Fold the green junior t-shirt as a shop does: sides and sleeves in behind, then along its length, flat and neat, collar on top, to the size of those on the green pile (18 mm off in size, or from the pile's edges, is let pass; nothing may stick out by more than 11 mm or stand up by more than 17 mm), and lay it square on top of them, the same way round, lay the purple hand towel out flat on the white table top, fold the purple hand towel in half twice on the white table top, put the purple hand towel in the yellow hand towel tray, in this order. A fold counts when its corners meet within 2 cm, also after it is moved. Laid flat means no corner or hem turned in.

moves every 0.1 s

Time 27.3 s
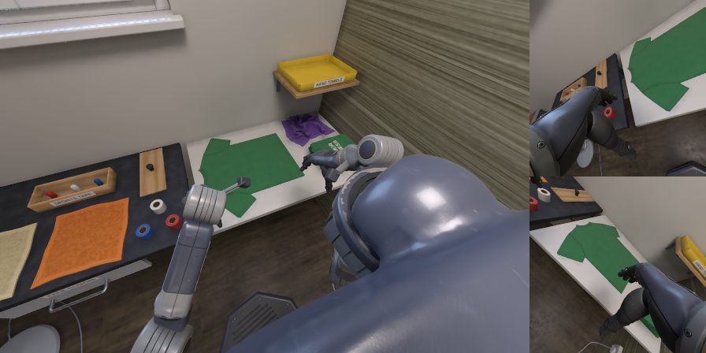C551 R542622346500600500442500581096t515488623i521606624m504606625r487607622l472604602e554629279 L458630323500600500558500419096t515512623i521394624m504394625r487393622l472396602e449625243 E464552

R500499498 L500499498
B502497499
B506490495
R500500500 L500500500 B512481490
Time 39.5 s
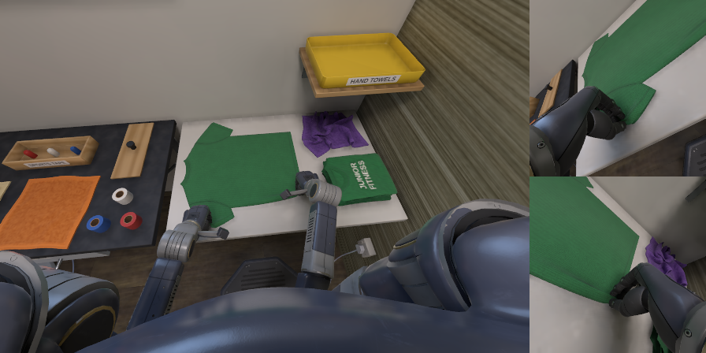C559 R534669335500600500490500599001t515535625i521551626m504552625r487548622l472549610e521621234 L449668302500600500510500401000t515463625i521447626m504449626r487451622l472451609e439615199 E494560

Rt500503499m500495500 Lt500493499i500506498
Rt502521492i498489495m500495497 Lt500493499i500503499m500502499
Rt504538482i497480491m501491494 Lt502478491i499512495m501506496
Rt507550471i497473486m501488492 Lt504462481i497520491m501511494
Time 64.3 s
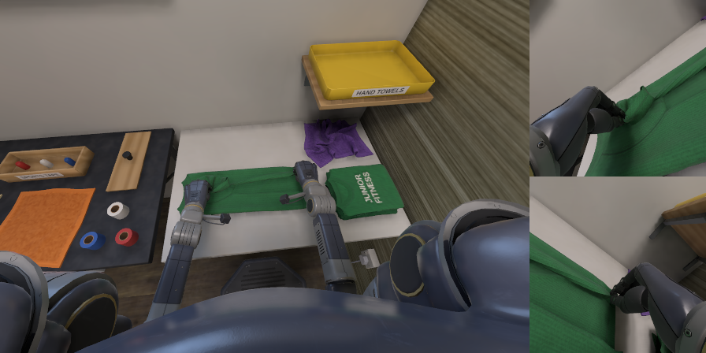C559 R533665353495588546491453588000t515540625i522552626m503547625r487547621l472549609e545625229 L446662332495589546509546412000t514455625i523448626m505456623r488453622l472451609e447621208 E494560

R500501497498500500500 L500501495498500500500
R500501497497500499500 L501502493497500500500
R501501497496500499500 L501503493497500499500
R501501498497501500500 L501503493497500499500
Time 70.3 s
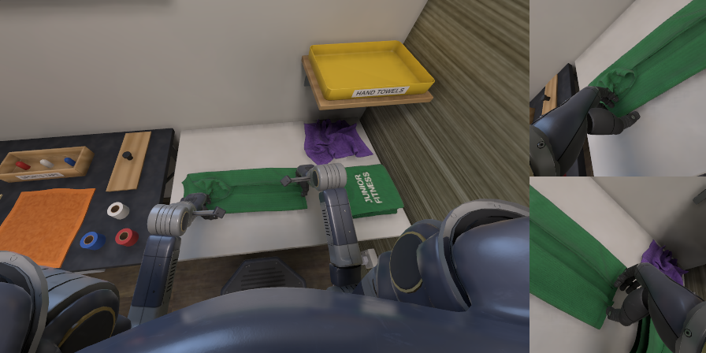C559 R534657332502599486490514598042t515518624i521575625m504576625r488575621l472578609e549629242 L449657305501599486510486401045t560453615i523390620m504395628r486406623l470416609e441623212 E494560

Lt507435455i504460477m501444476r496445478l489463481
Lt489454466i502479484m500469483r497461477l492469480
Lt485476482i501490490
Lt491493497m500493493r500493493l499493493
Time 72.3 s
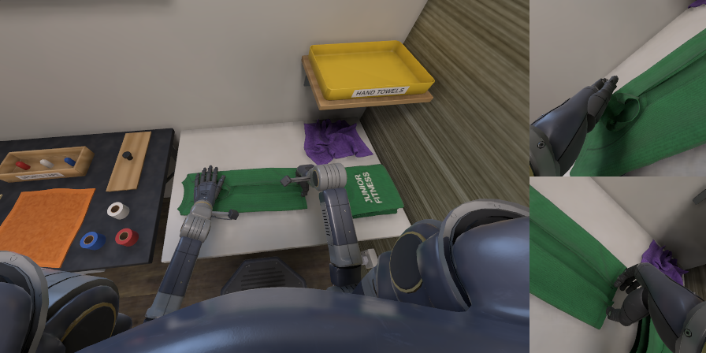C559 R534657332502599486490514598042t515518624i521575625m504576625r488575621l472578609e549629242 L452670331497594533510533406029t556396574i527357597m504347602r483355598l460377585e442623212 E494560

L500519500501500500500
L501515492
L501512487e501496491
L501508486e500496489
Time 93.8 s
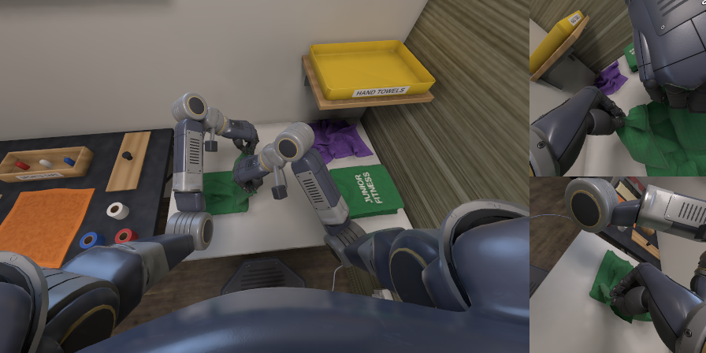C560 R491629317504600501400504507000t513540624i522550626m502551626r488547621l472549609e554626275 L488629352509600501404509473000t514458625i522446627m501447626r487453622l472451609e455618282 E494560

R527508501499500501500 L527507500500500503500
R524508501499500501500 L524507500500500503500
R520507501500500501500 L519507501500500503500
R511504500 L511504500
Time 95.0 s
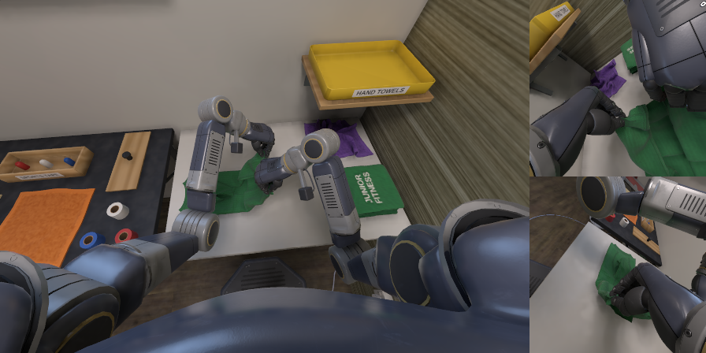C560 R503633318502600500400502507000t513540624i522550626m502551626r488547621l472549609e555628266 L499633353504600500404504473000t514458625i522446627m501447626r487453622l472451609e458617282 E494560

hold
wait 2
R507504499 L507504499500500501500
R514509500500500501500 L515509500
R520513500 L520513500500500501500
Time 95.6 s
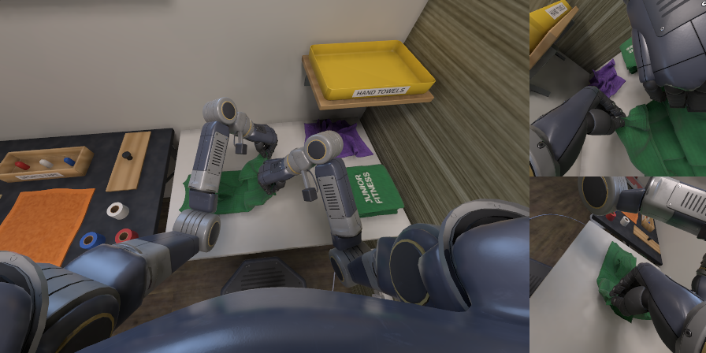C560 R506635318501600500400501507000t513540624i522550626m502551626r488547621l472549609e555629263 L502635353503600500404503473000t514458625i522446627m501447626r487453622l472451609e459617282 E494560

R522517501500500501500 L522516501500499502500
R522520501 L522519501
R522521501 L522521500500500501500
R520522500 L519522500
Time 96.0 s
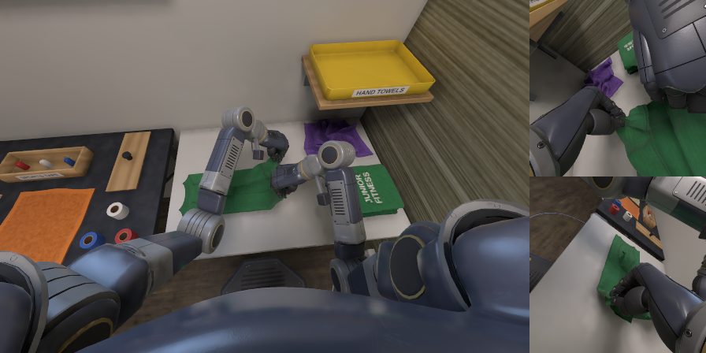C560 R516643319500600500400500507000t513540624i522550626m502551626r488547621l472549609e554630256 L512643353500600499404500472000t514458625i522446627m501447626r487453622l472451609e461617281 E494560

R517522500 L517521500
R513519500 L513519500
R509515500 L509515499
R501504499 L501504499
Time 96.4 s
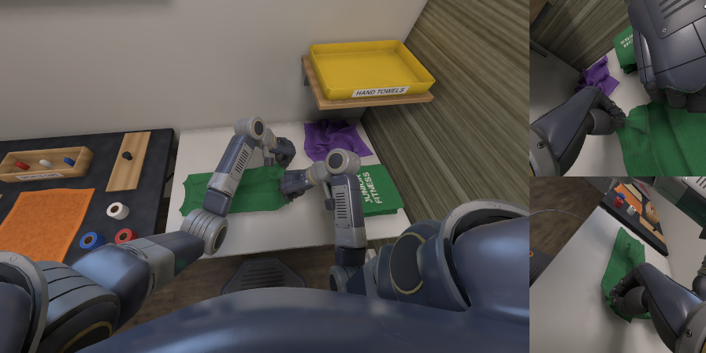C560 R522652319500600500400500507000t513540624i522550626m502551626r488547621l472549609e552630251 L518652354500600500404500473000t514458625i522446627m501447626r487453622l472451609e463616281 E494560

R494493499 L493493498
R489487498 L488487498
R487486498 L487486498
R485485498 L486485498
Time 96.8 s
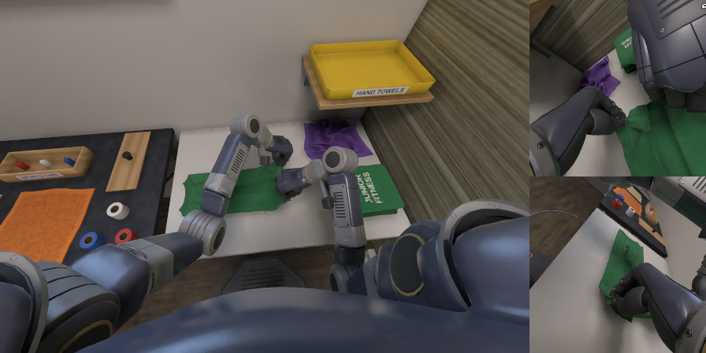C560 R518648319500600500400500507000t513540624i522550626m502551626r488547621l472549609e553630253 L514648354501600500404500473000t514458625i522446627m501447626r487453622l472451609e462617281 E494560

R484485498 L484485498
R482485498 L482485498500500499500
R480484497 L481484498500500498500e498501500
R478484497500500499500 L478484498501500497500
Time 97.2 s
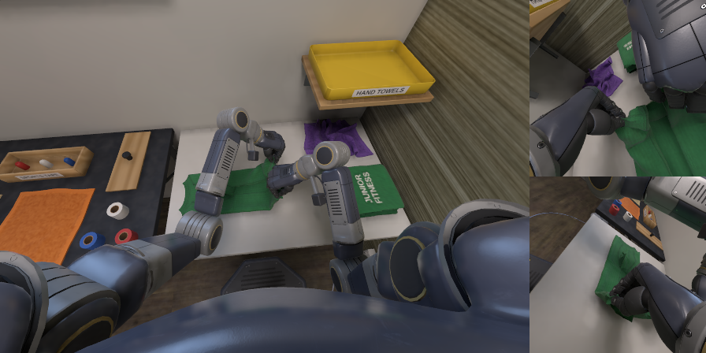C560 R511641318501600500400501507000t513540624i522550626m502551626r488547621l472549609e554629258 L507641353502600500404502472000t514458625i522446627m501447626r487453622l472451609e460618280 E494560

R477485497500500498500 L476484498501500497500
R475486497501500498500 L474486498500500497500
R473487497501500498500 L473488497500500496500
R471489497500500498500 L471490497500500495500
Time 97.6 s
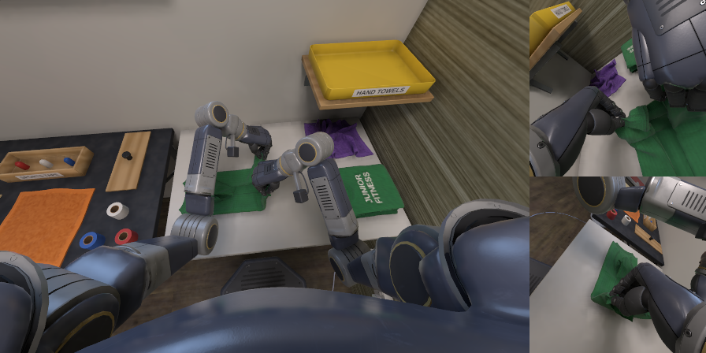C560 R500635318504600501400504507000t513540624i522550626m502551626r488547621l472549609e555628266 L496635352508600501404508472000t514458625i522446627m501447626r487453622l472451609e457619280 E494560

R470491497500500498500 L470490497500500495500
R469493497501500498500 L468493497500500495500
R468496496501500498500 L467496496501500495500
R468499496500500497500 L467499497501500494500
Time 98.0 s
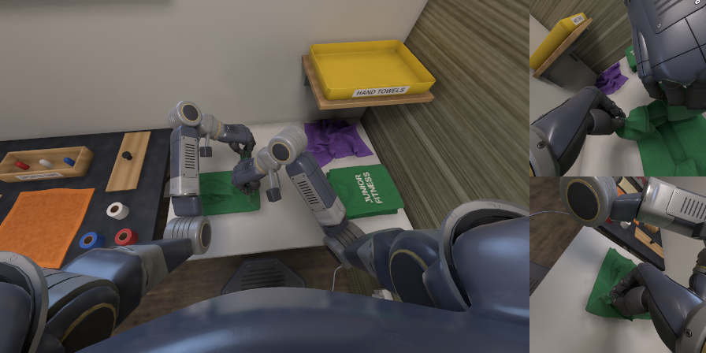C560 R486632316508600501401508507000t513540624i522550626m502551626r488547621l472549609e552626276 L482632351516599502405516472000t514458625i522446627m501447626r487453622l472451609e452620279 E494560

R468502497500500497500 L467502497500500493500
R468504496501500497500 L467505497500500492500
R468506497501500497500 L468506497501500492500
R469508497501500496500 L469509497501500492500
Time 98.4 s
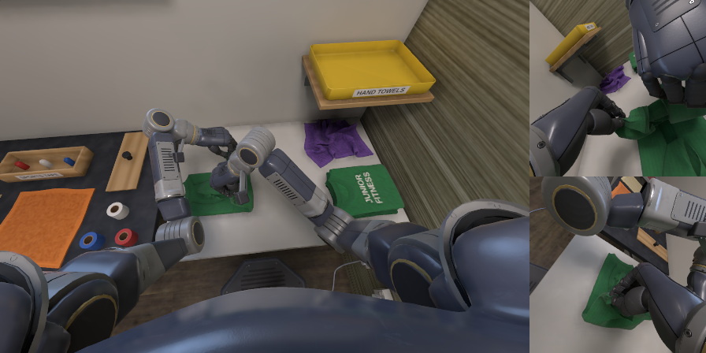C560 R472634315514599501401514507000t513540624i522550626m502551626r488547621l472549609e546622285 L468634351528596503408527473000t514458625i522446627m501447626r487453622l472451609e448620278 E494560

R471511496501500496500 L470511497501500493500
R473513497501500497500 L473513497501500493500
R475515497500500497500 L475515497501500493500
R478516497500500498500e489493508 L477517497500500494500
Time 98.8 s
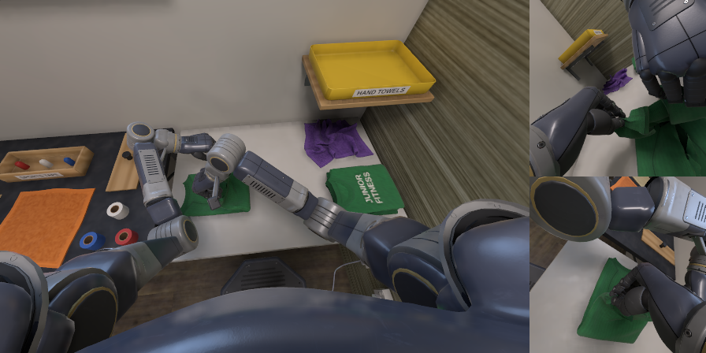C560 R460640315520598502402520507000t513540624i522550626m502551626r488547621l472549609e539619290 L456640350539592504412538473000t514457625i522446627m501447626r487453622l472451609e444621278 E494560

R480517498501500498500 L479517498500500495500
R483518498501500498500 L482518498501500496500
R485518497501500498500 L484519498501500496500
R487518497 L486518498500500497500
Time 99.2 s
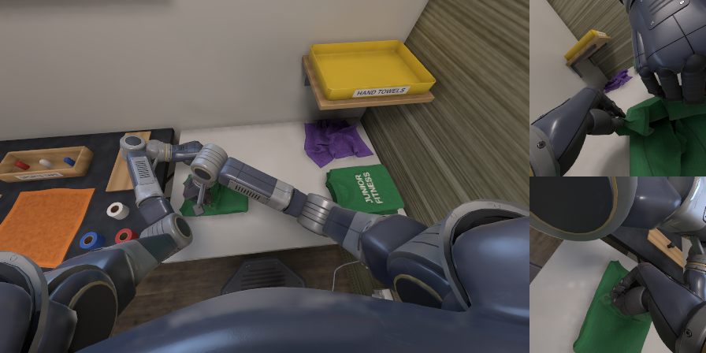C560 R452648314524597503403524507000t513540624i522550626m502551626r488547621l472549609e535617292 L448648349546589505415545474000t514457625i522446627m501447626r487453622l472451609e440620279 E494560

R488517498500500499500 L488516498500500498500
R490516499 L490516499500500498500
R492515499 L492515499
R494514498 L493514499501500499500
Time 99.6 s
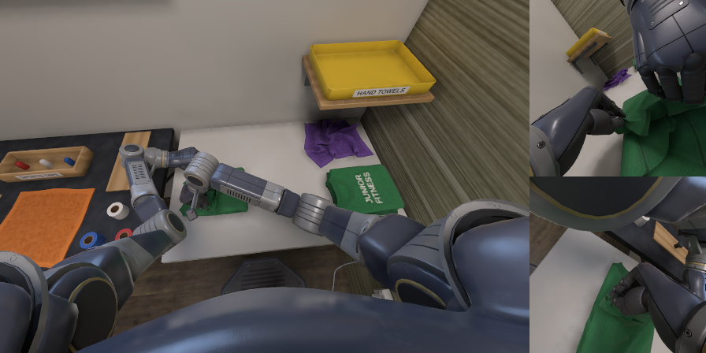C560 R447656314525597502403525507000t513540624i522550626m502551626r488547621l472549609e532616292 L443656349549587504416548474000t514457625i522446627m501447626r487453622l472451609e436618280 E494560

R495512498501500500500 L495512498501500499500
R497507499 L498506498
R500501499500500500500
hold
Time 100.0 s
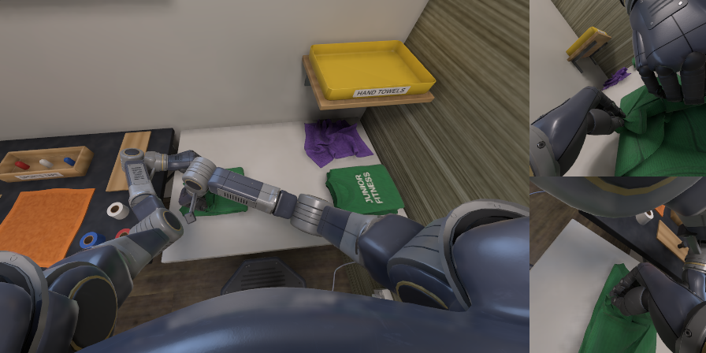C560 R445659313526597503404526507000t513540624i522550626m502551626r488547621l472549609e531616291 L441659349550587505417549474000t513457625i522446627m501447626r487453622l472451609e434618281 E494560

hold
L501500499
hold
hold
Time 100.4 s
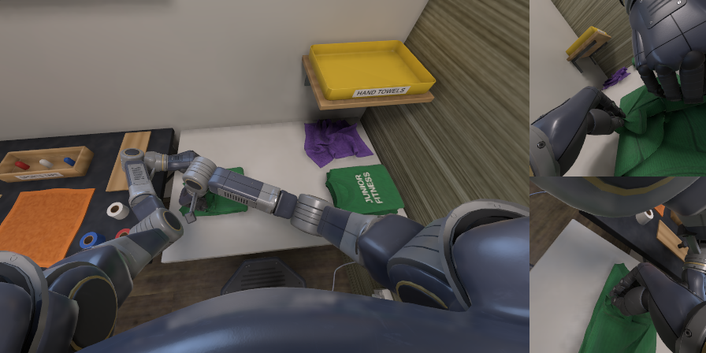C560 R445659313526597503404525507000t513540624i522550626m502551626r488547621l472549609e531616291 L441659349550587505417549474000t513457625i522446627m501447626r487453622l472451609e434618281 E494560

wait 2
R500500499500500501500
R498501499500500502500 L500500499
R497502498500501502500 L500501499
R496502498500501503500 L500502500
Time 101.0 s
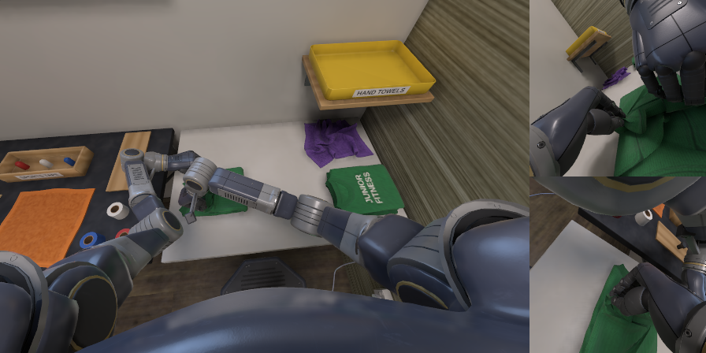C560 R444660313524597503403524507000t513540624i522550626m502551626r488547621l472549609e531616291 L441660348550587505417549474000t513457625i522446627m501447626r487453622l472451609e434617281 E494560

R495502498500500504500 L499502500
R495503498500500504500 L499502499
R495503498499500503500 L500502499
R495502498499500503500 L500501499
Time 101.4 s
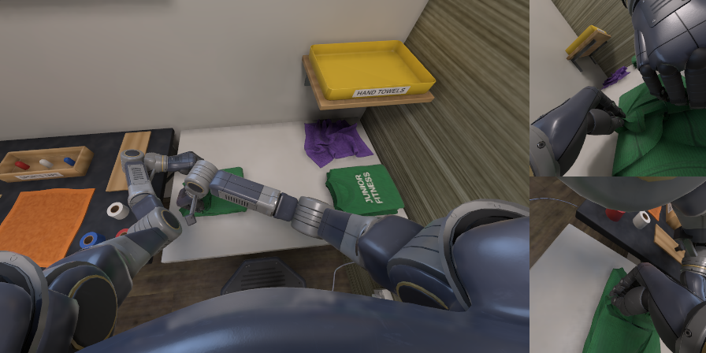C560 R441661313519598502402519507000t513540624i522550626m502551626r488547621l472549609e531617290 L440661349550587505417549474000t513457625i522446627m501447626r487453622l472451609e433617281 E494560

R496501499500500503500 L500501499
R497501499 L500501499
R499501499500500501500
R500500499500500501500
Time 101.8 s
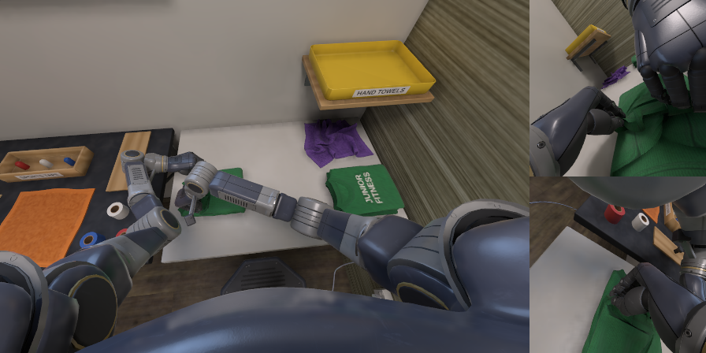C560 R440662313516599502402516507000t513540624i522550626m502551626r488547621l472549609e531617290 L440662349550587505417549474000t513457625i522446627m501447626r487453622l472451609e433617281 E494560

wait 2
R501499499
hold
L502499499
hold
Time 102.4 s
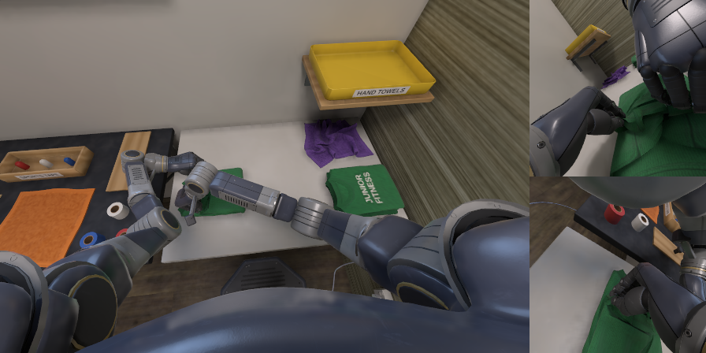C560 R440662313516599502401516507000t513540624i522550626m502551626r488547621l472549609e531617289 L440662349550587505417549474000t513457625i522446627m501447626r487453622l472451609e433617281 E494560

L502499499
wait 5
R500499499500500501500t507538479i496476488m503488493r500502501l500502501 L500500499500500501500t507459475i496526487m504512493r500498500l500498500
R500499499500500503500t504517492i498494496m501502497r499513502l498511502 L499499499500500502500t504482490i498509495m503501497r499488501l498491501
R499499499500500504500t502488501i500517501m501517500r499523501l498522501 L498499499500500503500t502513500i499486500m502483500r499477501l499475501
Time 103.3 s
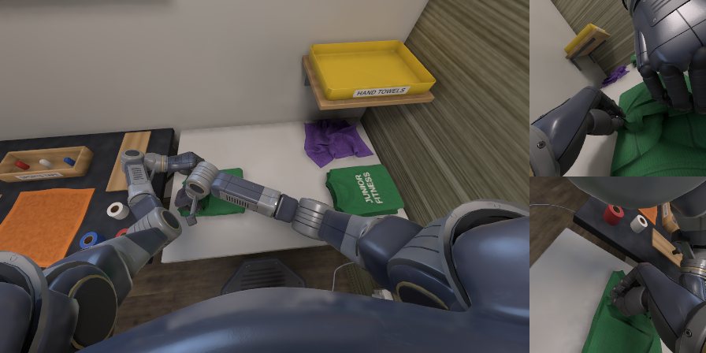C560 R439662313513599502401513507000t513541623i522552626m503555626r487554623l471556611e531617289 L440662349548588505416548474000t513457624i522445626m502444626r487446622l471445610e433617281 E494560

R499499499499500504500t502474501i500524500m501522499r500524500l499525500 L498499499500500503500t501528501i499479500m501478500r500476500l500473500
R499499499499500504500t502471501i499523499m502519499r501515499l501517499 L497499499499500503500t502531500i499479498m502480499r501485499
R499499499500500505500t500482500i499516499m501513499r501510499l501509499 L496498498499500504500t500520499i499485498m501489499r501489499
R498499499500500505500t500495499i499507499m500506500r500506499l502505499 L496498498500500504500t500506499i500494499l501496499
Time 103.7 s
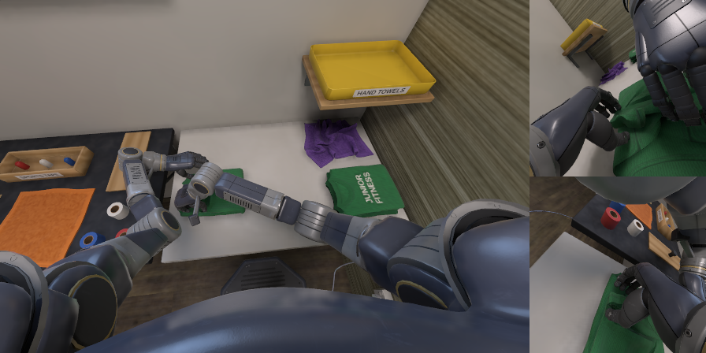C560 R438662312506600501400506507047t515514624i521577625m504577625r488575622l471577610e533618288 L438661348543590504414543474048t515485624i521423625m504422625r487424622l472421610e433617281 E494560

R498499499500500505500t500501500i500502500 L497498498500500504500
R498499499499500506500 L496498499500500505500
R498499499499500506500 L496499499500500505500i500501500
R498499500500500505500l500501500 L497499499499500504500
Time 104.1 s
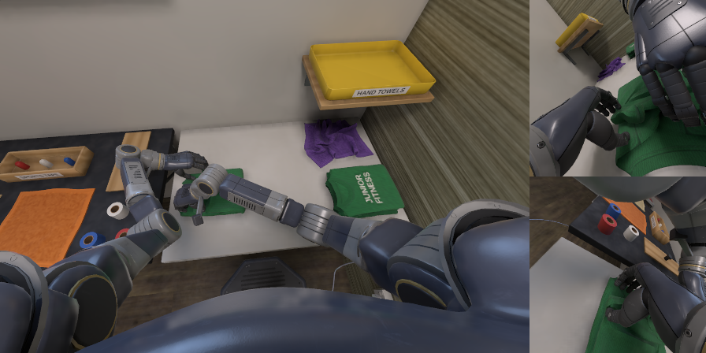C560 R436662312498600500400498507047t515516624i521578625m504578625r487578621l472580609e535620286 L435661348537593504411537473048t515485624i521422625m504422625r487422622l472419609e433618280 E494560

R498499499500500505500 L497499498499500504500
R498499499499500505500 L497499498500500504500
R499499499499500504500 L497499498500500503500
R500500499500500503500 L498498499500500502500
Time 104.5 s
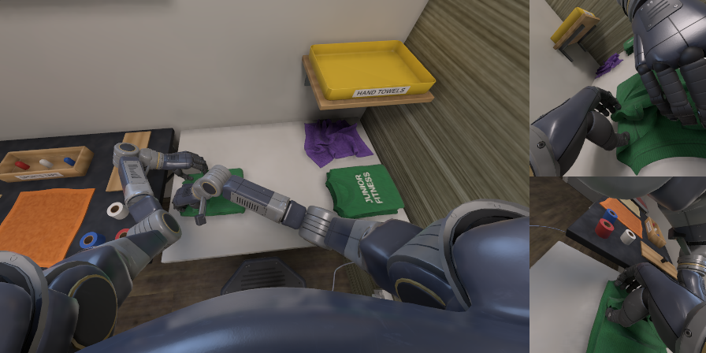C560 R435662312492600499401492507047t515516624i521578625m504578625r487578621l472580610e536621285 L433661348533594503409532473047t515485624i521422625m504422625r487422622l472419609e433618280 E494560

R500500499500500503500 L499498499500500502500
R500499499 L500499499
hold
hold
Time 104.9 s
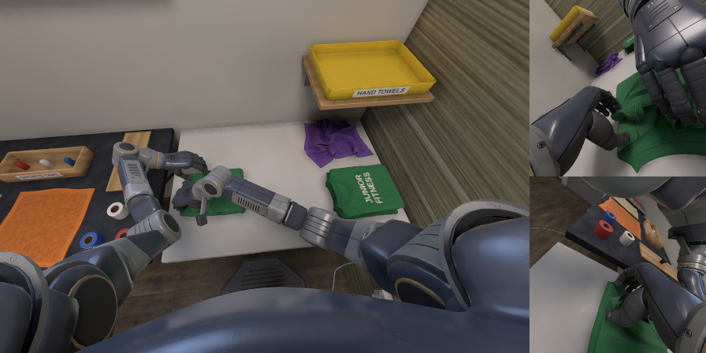C560 R434662312490599499401490507047t515516624i521578625m504578625r487578621l472580610e537621284 L433661348531595503409531473047t515485624i521422625m504422625r487422622l472419609e433618280 E494560

hold
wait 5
R499500499500500501500 L501500499500500502500
R497501500500500503500 L501500499500500504500
R496501500500500504500 L500500498499500506500
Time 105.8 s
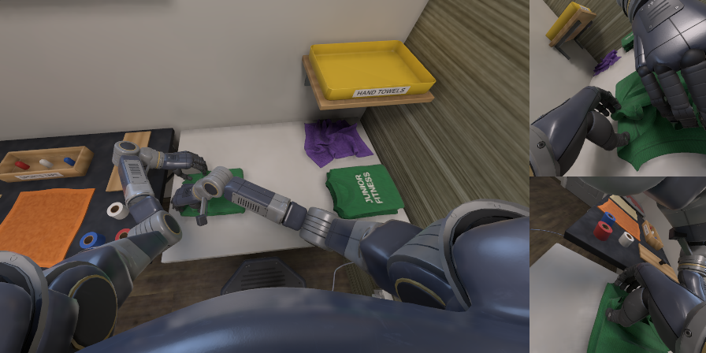C560 R433662313487599499401487507047t515516624i521578625m504578625r487578621l472580610e537621284 L433661348527596503408527473047t515485624i521422625m504422625r487422622l472419609e434618279 E494560

R496501500500500504500 L499500498499500506500
R495501500500500504500 L498500498500500507500
R493501500499501505500 L497500498500500507500
R490501499499501505500 L495500497499500508500
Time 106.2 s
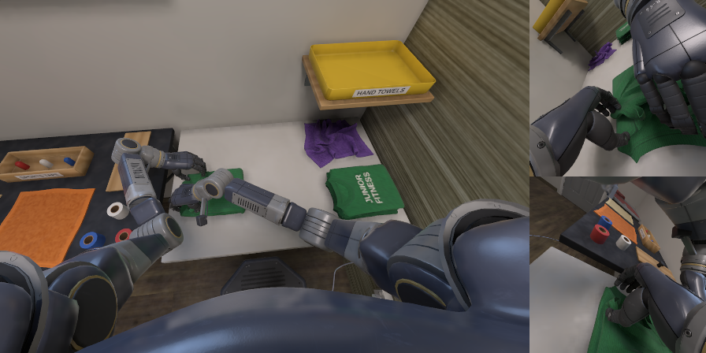C560 R430663313481598498402481508047t515516624i521578625m504578625r487578621l472580610e536621283 L431662347517598502405517473047t515485624i521422625m504422625r487422622l472419609e434619278 E494560

R488501499500500503500 L494501497499500508500
R486500499500500502500 L492501497499500508500
R484500498500500502500 L489501497499500507500
R484500498500500502500 L484501496499500505500
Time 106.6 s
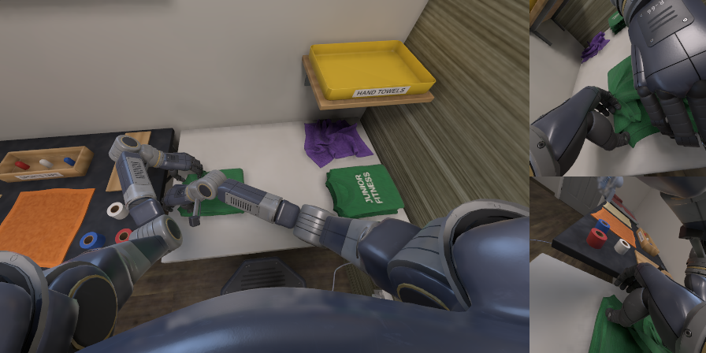C560 R423663312478597498403478508047t515516624i521578625m504578625r487578621l472580610e532620285 L426663346506600500404506473047t515485624i521422625m504422625r487422622l472419609e434620277 E494560

R486500498 L479500496500500504500
R491498498500500501500 L477500496500500503500
R496497498 L478500496500500503500
R499494499500500501500 L483499497500500503500
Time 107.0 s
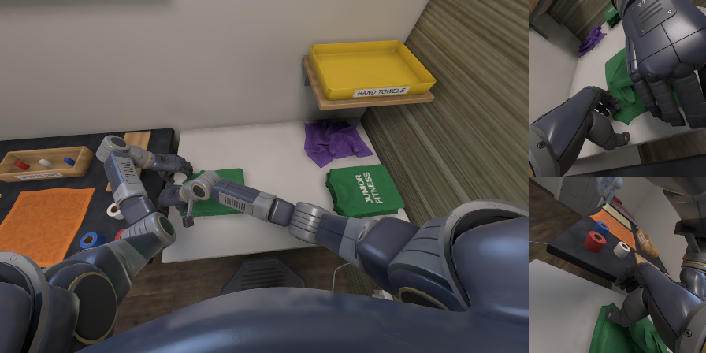C560 R419663312477597497403477508047t515516624i521578625m504578625r487578621l472580610e529618287 L415663345502600500404502472047t515485624i521422625m504422625r487422622l472419609e430618278 E494560

R500490499 L488497497
R501488498 L493492497500500501500
R501487498 L495487498
R501487498 L497485498
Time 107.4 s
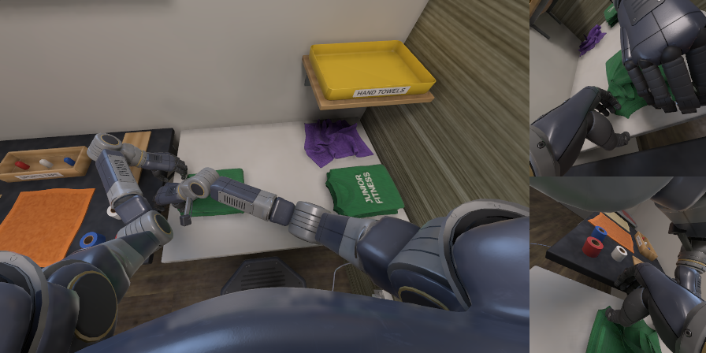C560 R418658312476597497403476508047t515516624i521578625m504578625r487578621l472580610e529618287 L412660344500600500404500473047t515485624i521422625m504422625r487422622l472419609e428617279 E494560

R502487499 L499485498
R508489500500503498500 L502487497500496500500
R514489500500507496500 L504490496500492500500
R520488500500509495500 L505490495500490500500e510505496
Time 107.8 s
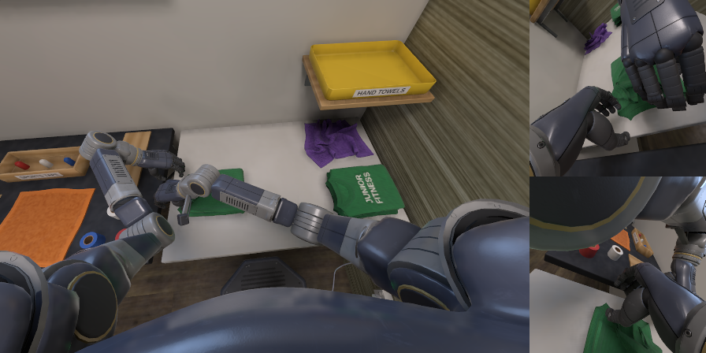C560 R423653312480598499403480514047t515516624i521578625m504578625r487578621l472580610e531619286 L412655343500600500406500465047t515485624i521422625m504422625r487422622l472419609e430618278 E494560

R523487502499510494500 L505489495500489500500
R526486504499512493500 L505489495500487500500
R528485504499513493500 L505489494500486500500
R531487504499514492500 L506489493500485500500
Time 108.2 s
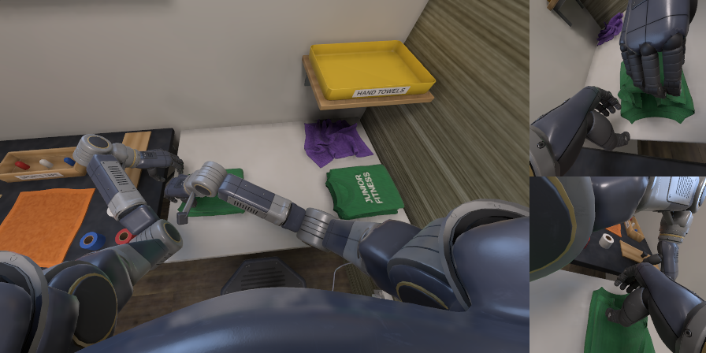C560 R435647314490599500406490533047t515516624i521578625m504578625r487578621l472580610e535621283 L414650341500600500415500447047t515485624i521422625m504422625r487422622l472419609e434621274 E494560

R534489504499515491500 L507489493500484500500
R536491505499516492500 L507489492500483500500
R538495506499517494500 L508490491500482500500
R540497506500518497500 L508493491500482500500
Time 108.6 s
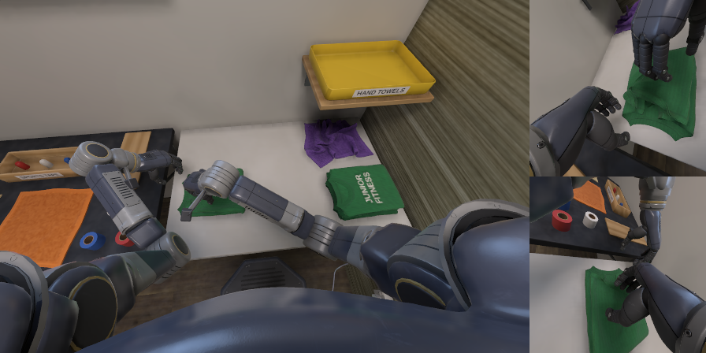C560 R451644317499600500417500556047t515516624i521578625m504578625r487578621l472580610e539624279 L417646337500600500433501426047t515485624i521422625m504422625r487422622l472419609e439625268 E494560

R541498506500519499500 L508495491500482500500
R541498508500519499500 L508495491500482500500
R541498508500519499500 L508495491500482500500
R540499508500518499500 L508496491500483500500
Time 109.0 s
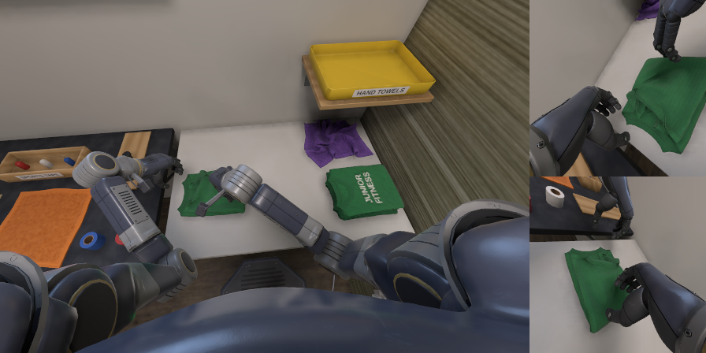C559 R469643321500600500437500577047t515516624i521578625m504578625r487578621l472580610e546628269 L420644334500600500456500410047t515485624i521422625m504422625r487422622l472419609e444628259 E494560

R539499509500517500500 L507497490500483500500
R537499508500516500500 L507497490500484500500
R535500508500515499500 L507498491500486500500
R532500508500514499500 L506499492500487500500
